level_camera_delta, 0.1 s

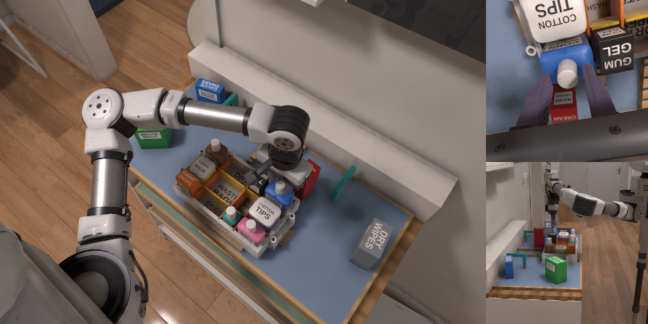R 67 750 380, 0 100 1, -78 -1 63, 34. Base. Camera 908, -2 86 51, 100 3 0

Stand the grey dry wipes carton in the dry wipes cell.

R507460496500500500526 B500500500
